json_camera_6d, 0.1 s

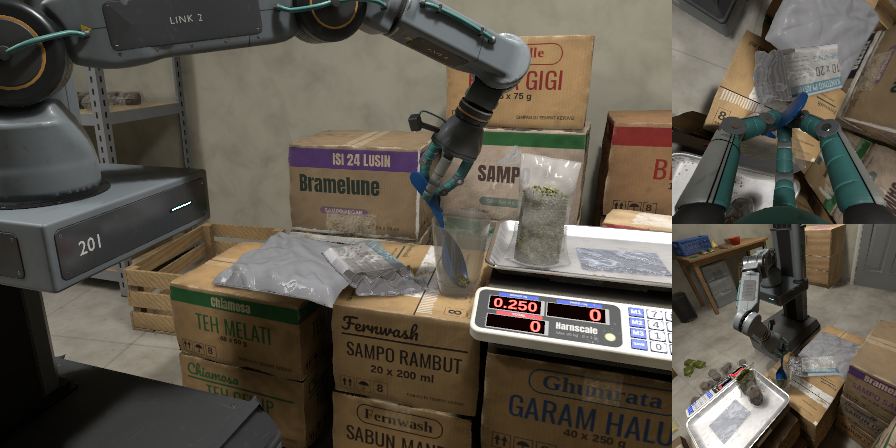R 175 -61 995, -37 79 50, 37 -37 85, 0, tips 0 -12 146, 6 4 146, -5 4 146. Camera 826, -2 -95 -30
{"arm": {"position": [0.175, -0.061, 0.995], "rotation": [-0.855, -0.495, 0.157, 0.368, -0.366, 0.855], "gripper": 0.000, "thumb": [0.000, -0.012, 0.146], "index": [0.006, 0.004, 0.146], "middle": [-0.005, 0.004, 0.146]}}

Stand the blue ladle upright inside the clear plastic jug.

{"arm": {"position": [0.176, -0.058, 0.995], "rotation": [-0.855, -0.494, 0.158, 0.369, -0.366, 0.854], "gripper": 0.013, "thumb": [0.000, 0.007, 0.136], "index": [-0.015, -0.009, 0.129], "middle": [0.017, -0.010, 0.129]}}
